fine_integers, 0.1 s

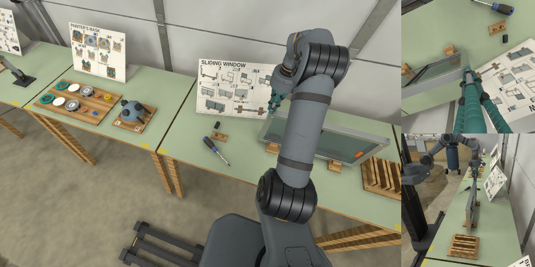R 650 99 248, 1 0 -100, -38 92 0, 7. Base. Camera 8 194 880, 54 20 -82, 34 -94 0
64976,9927,24801,-6152,30726,-28,750,0,0,0

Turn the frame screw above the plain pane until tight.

64929,9910,24802,-8082,30274,-20,1771,1,-11,0
